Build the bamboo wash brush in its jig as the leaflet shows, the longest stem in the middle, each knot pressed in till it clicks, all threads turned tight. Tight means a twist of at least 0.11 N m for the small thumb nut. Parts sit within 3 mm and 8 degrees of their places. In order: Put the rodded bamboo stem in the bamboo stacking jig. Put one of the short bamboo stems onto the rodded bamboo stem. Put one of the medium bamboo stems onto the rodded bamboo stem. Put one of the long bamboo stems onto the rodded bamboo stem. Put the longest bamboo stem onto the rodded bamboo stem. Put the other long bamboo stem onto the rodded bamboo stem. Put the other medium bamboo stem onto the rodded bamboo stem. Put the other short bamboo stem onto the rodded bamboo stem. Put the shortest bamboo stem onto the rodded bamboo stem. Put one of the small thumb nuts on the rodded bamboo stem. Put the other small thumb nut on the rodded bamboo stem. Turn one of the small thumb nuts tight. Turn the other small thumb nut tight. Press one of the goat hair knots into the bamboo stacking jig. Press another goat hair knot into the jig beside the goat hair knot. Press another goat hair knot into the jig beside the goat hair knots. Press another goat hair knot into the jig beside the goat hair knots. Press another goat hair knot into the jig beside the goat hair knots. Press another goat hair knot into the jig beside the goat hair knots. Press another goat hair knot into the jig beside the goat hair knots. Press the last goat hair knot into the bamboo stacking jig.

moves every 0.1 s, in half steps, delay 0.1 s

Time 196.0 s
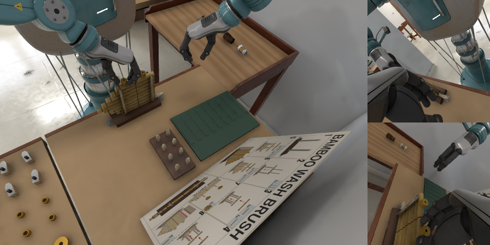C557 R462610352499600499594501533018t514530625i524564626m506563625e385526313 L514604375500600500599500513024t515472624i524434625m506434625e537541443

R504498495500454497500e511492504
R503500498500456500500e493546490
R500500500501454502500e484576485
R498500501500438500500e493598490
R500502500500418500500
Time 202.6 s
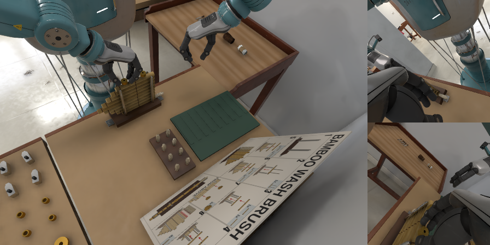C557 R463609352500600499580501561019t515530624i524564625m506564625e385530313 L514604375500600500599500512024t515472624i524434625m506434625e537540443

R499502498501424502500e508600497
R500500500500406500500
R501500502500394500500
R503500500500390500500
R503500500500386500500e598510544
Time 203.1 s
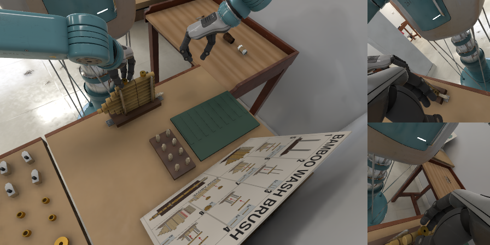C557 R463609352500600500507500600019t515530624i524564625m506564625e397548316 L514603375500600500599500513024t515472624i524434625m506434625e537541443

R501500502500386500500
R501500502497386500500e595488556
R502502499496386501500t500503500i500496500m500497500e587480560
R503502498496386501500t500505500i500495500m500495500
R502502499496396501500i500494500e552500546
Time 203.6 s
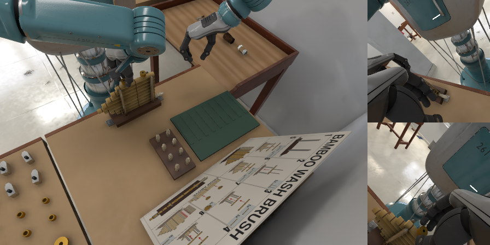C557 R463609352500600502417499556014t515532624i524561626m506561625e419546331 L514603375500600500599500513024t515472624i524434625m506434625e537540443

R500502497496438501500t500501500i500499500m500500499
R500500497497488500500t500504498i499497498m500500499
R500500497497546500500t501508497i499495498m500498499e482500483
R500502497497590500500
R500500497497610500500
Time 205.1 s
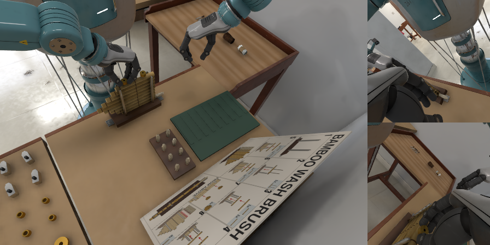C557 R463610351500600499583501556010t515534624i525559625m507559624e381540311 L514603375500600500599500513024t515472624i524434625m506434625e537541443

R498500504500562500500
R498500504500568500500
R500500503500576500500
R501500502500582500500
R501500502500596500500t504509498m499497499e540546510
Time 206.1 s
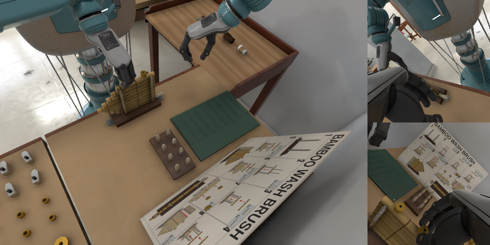C557 R463610352501600501548501412010t515534624i524559625m506558624e402553320 L514603375500600500599500512024t515472624i524434625m506434625e537540443

R501500502497564502500
hold
hold
hold
Rt502507498i499496499m500498499
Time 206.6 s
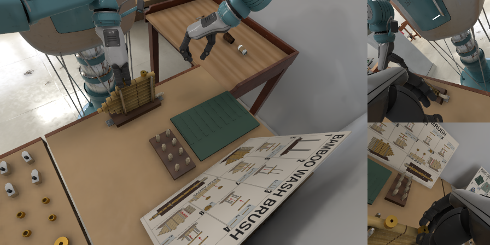C557 R463610352500600499522499402010t516534624i524559625m506558624e410551324 L514603375500600500599500512024t515472624i524434625m506434625e537541443

Rt500502500i500499500m500499500
R500500500t500499500i500501500m500501500
Rt500499500i500501500m500502500
Rt500498500i500502500m500502500
Ri500502500m500502500
Rm500502500
hold
R500500500500490500500
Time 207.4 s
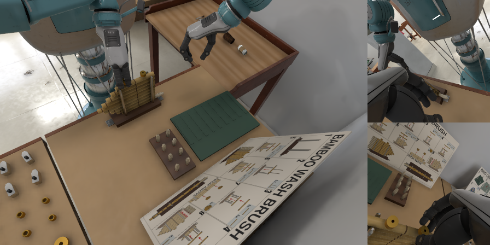C557 R463610352500600499522500402016t515531625i525563625m506562625e410551324 L514603375500600500599500513024t515472624i524434625m506434625e537541443

R500500500502450499500e468472477
R499500498502410499500
R498498497500390500500t500499500
R497498500500386500500e404460459
R500498500501386502500i499501500m500501501
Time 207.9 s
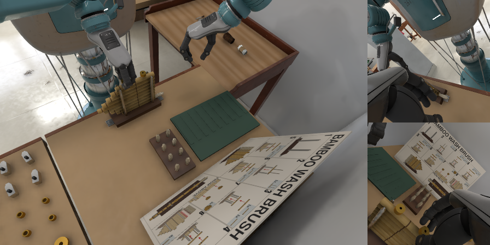C557 R463610352500600500577500436017t515531624i525563625m506562625e393542314 L514603375500600500599500513024t515472624i524434625m506434625e537540443

R500500500501388502500m501501501e423456478
R499500498502396499500
R497500500504404499500e488424504
R499498498503420500500
R504496495500440497500
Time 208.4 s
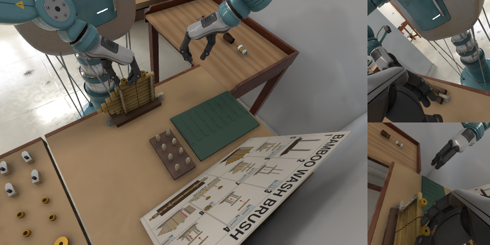C557 R462610352498600500597502525018t515530624i524564625m507563626e385526313 L514603375500600500599500513024t515472624i524434625m506434625e537541443

R506496495500454497500e511492504
R503498498500456500500e489546488
R500500500501454502500
R500500500500442500500e486590488
R500502500500422500500
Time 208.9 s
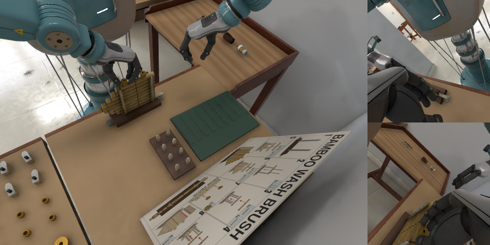C557 R463609352499600499576501565018t515530625i524564625m507563626e385536312 L514603375500600500599500512024t515472624i524434625m506434625e537540443

R499502498500406500500
R502500499502394499500
R501500502500388500500e591524534
R501500502500386500500
R503500500498386501500e600500553
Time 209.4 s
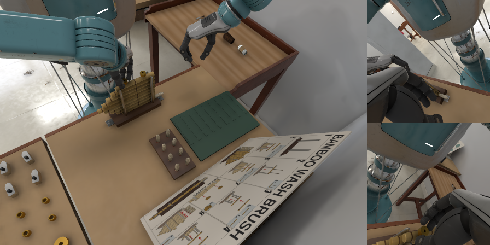C557 R463609352500600500494500600018t515530625i524564625m507563626e402548319 L514603375500600500599500513024t515472624i524434625m506434625e537540443

R503502500498386501500e594488559
R503500500497386500500t500505500i500496500m500495500
R502500499496386501500t500506500i500495500m500494500
R502502499496400501500t500506500i500495500e545506544
R502502499496442501500t500503499i500499499m500499499
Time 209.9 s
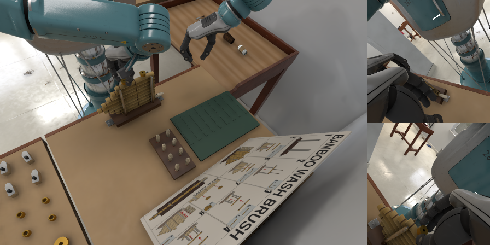C557 R463609352499600502411499546012t515533625i524561626m507559626e421547333 L514603375500600500599500513024t515472624i524434625m506434625e537540443

R500502497497494500500t501507497i499497498m500498498
R500500497496552498500t501509496i499496498
R499500498497594500500t501507498
R499500498500612500500t501507498e437512450
R499500498500614500500t502508498m499497499
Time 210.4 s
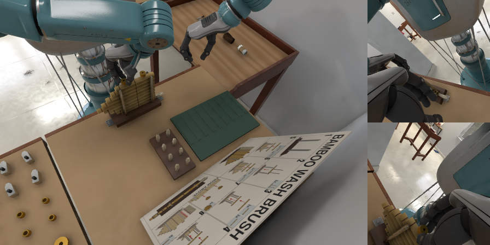C557 R463610352500600500429500571011t514534624i524561625m507559625e414550327 L514603375500600500599500513024t515472624i524434625m506434625e537540443

R499500498500614500500t502509498i499495499
R499500498500614500500
R499500498500614500500t502510497m500497499
R498500501499612498500e402492463
R498500501500604497500
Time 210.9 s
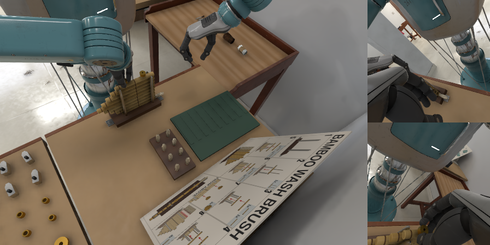C557 R463610351499600499526501597010t514535624i524561625m506558625e389551314 L514603375500600500599500513024t515472624i524434625m506434625e537540443

R498500501500598497500
R500500503502588499500e456464488
R500498503502576499500
R500500503502572499500e488472497
R500500503500574500500
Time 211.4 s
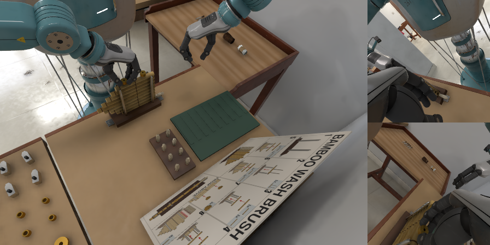C557 R463610351499600499588501547010t514535624i524560625m506558625e378544311 L514603375500600500599500513024t515472624i524434625m506434625e537540443

R500500503500576500500
R502500503500580500500
R502500503500592500500t504509497i499495498
R501500502499606498500
R503500500499614498500e583544528
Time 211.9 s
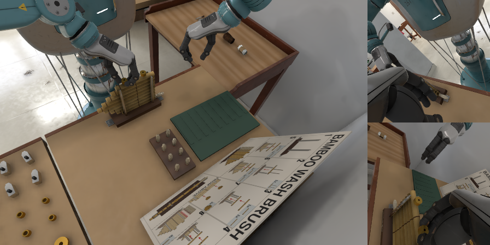C557 R462610352499600500596501473010t513535624i524560625m506558625e384553313 L514603375500600500599500512024t515472624i524434625m506434625e537540443

R503500500499616498500
R501502502498614501500e605520546
R501500502500612503500e606484548
R501500502497576502500e574474535
R500500500497532502500
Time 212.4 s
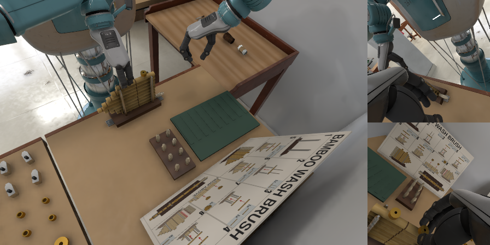C557 R463610352501600501528500404010t513534624i524560625m506559625e408555323 L514603375500600500599500512024t515472624i524434625m506434625e537540443

Rt505510498
hold
hold
hold
Rt503506498i499497499m500498499
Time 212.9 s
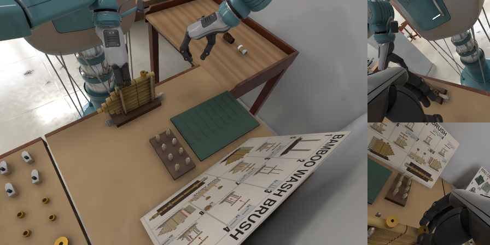C557 R463610352500600500522500402010t514534624i524560625m506559625e408555324 L514603375500600500599500512024t515472624i524434625m506434625e537540443

Rt501501500i500499500m500499500
Rt500499500i500501500m500501500
Rt500499500i500502500m500502500
Rt500498500i500502500m500502500
Rt501498500i500503500m500503500
Rt501495500i500505500m500506500
Rt501496500i500503500
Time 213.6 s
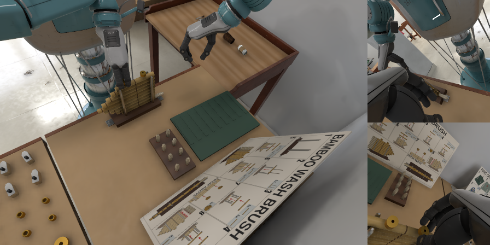C557 R463610352500600500522500402017t513531624i524563625m506562625e409555324 L514603375500600500599500513024t515472624i524434625m506434625e537540443

Rt501497500m500503500
hold
R500490500
R496468498502500496500i500501501e496470491
R488460491505496484500e468466474
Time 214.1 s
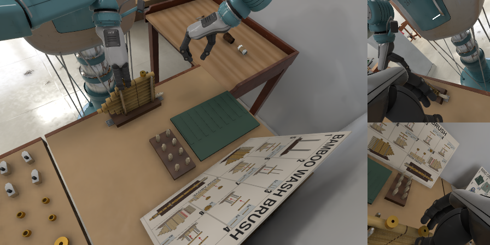C557 R463608352500600500522500402024t514528624i524566625m506567625e408552323 L514603375500600500599500513024t515472624i524434625m506434625e537540443

R472476479512490463500
R457496470520484443500
R448508464524480432500
R445510464524478429500e271534482 L499500498500498500500i500501500
R448510464523478428500e272526519 L493498498500488500500t500497500m500501500
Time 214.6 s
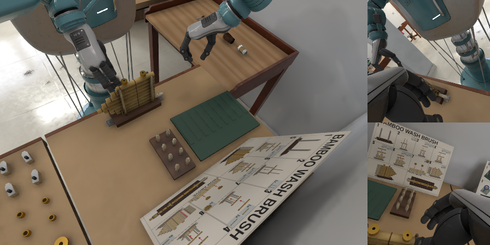C557 R455604346542589518535503406024t515527624i524567626m506567625e367556312 L514603375500600500599500513023t515472624i524434625m506434625e537541443

R452510466522480429500 L485498496500476500500t500500501
R456512471519482438500 L482498496500472500500t500497500m500502500
R468512481513486460500 L484498495498478501500t500501500m501500500
R482510489507492480500 L489498496498482501500m500499500
R493506490505496486500 L492498496500482500500
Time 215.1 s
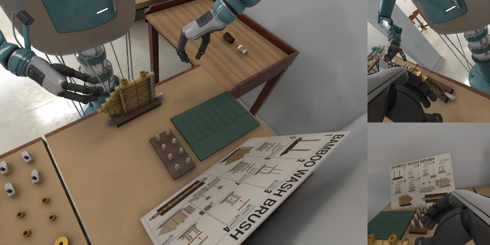C557 R446605339574554540549497413024t515527624i524567626m506567625e332560322 L510603374500600500595500531021t515471624i524434625m507435625e538540447

R491504492505496486500 L489498496500482500500e502492509
R491504492505496486500 L488498497500482500500e502490509
R492504493505496486500 L488498497500484500500e501492512
R494502495505496486500e481522522 L489498496500484500500e499494508
R491504494505496486500e477534532 L489500496500482500500e500494507
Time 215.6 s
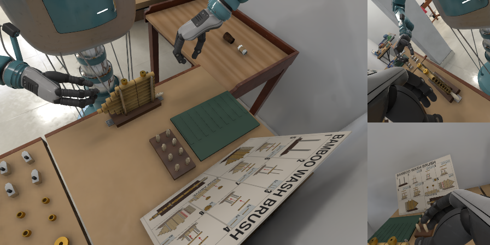C557 R444606338578543545552494415024t515527624i524567626m506567625e327563326 L507602373500600500589500546023t515472624i524434625m506434625e538538449

R495504496505496486500e474550542 L489500496500482500500
R495502496505496486500 L488498497500482500500
R492502493505496486500 L482498493500472500500e499478506
R490504490505498486500 L471496492500456500500
R489506488505498486500 L463494488499446498500
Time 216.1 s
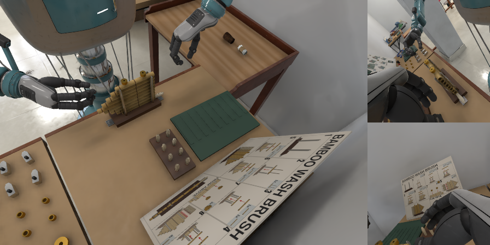C557 R442606337581531550555492417024t515527624i524567626m506567625e321579341 L503602371500600500576500565023t515472624i524434625m506434625e538533451

R487506490505498486500 L463494488499442498500
L463496488498444501500
R498500497e500510510 L463500490500448503500e496492485
Re499500498 L464502489500450503500e501528484
L466504488500446500500e502550476
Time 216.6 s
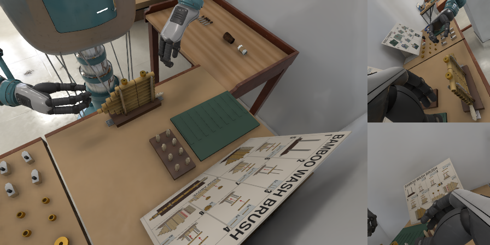C557 R440607335582524552555490417024t515527624i524567626m506567625e320587351 L493601368500600501536499593023t515472624i524434625m506434625e537529448

L460506483499434498500e496554451
L450510480497420500500e480554417
L445510476497414500500e464542389
L443512478497412500500e443538370
L451510482497426500500e440532387
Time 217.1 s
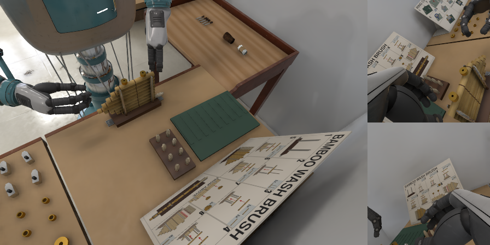C557 R440607335582524552555490417024t515527624i524567626m506567625e320587351 L481604363500600500470500595023t515472624i524434625m506434625e531542425

L466508488499448498500e451522422
L482506496500470500500
L493502500500488500500
hold
hold
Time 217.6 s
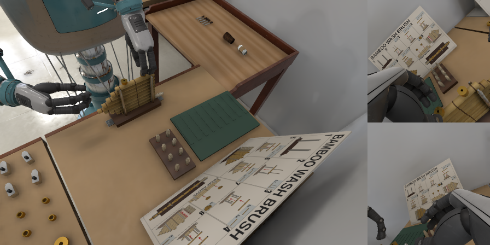C557 R440607335582524552555490417024t515527624i524567626m506567625e320587351 L474605361500600499439501580023t515472624i524434625m506434625e524545414

hold
Rt506502500i500505500m500501500
Rt530515496i501522501m501517504
Rt547535484i503550491m500539504
Rt543551468i502561478m499567489
Rt517557457i500545478m498561478
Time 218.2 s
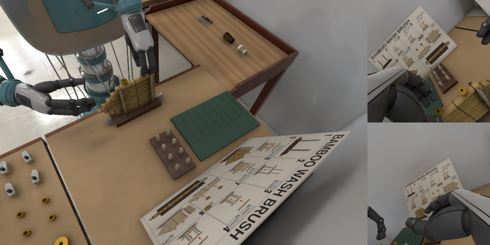C557 R440607335582524552555490417039t563559610i527616618m506610629e320587351 L474605361500600499440501580023t515472624i524434625m506434625e524545414

Rt492546464i500523484m498538479
Rt489524481i500508493
Rt492507495i499501499m499506495
Rt498492507i493477517m499478513
Rt494478513i491444526m499430515
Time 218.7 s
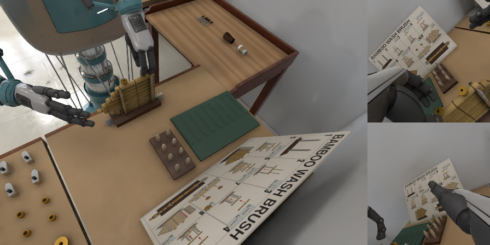C557 R440607335582524552555490417022t558601577i524633608m504643612e320587351 L474605361500600499440501580023t515472624i524434625m506434625e524545414

Rt484464512i493422518m501403481
Rt471457501i497440505m503427453
Rt471463493i500467497m502469455
Rt482478494
Rt491490496i500495499m500499494
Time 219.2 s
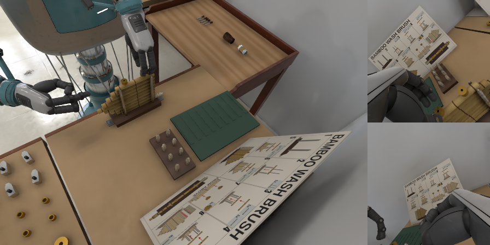C557 R440607335582524552555490417000t525548582i517553626m506544576e320587351 L474605361500600499440501580023t515472624i524434625m506434625e524545414

Rt496496498i500496499
R508506507i501496499
R522514516
R535520524
R539524526
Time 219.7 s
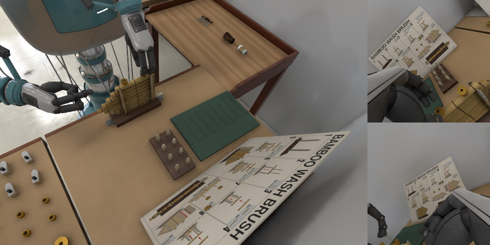C557 R445609338582524552555490417000t521544580i517548625m506543575e323589350 L474605361500600499440501580023t515472624i524434625m506434625e524545414

R535524526 L500512500
R530520523 L500528500
R526518518 L500528500
R522518516 L500514500
R517516512
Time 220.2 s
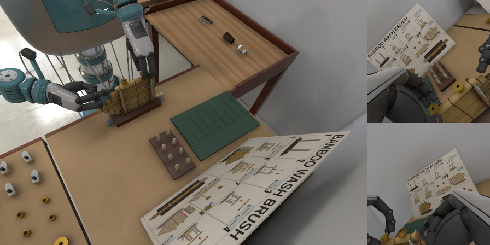C557 R453615344582524552555490417000t521544580i518548625m506543575e330594349 L474610361500600499440500580023t515472624i524434625m506434625e524548414

R509514506 L500500500
R504510505
R500506503i500499500
hold
Ri499500500
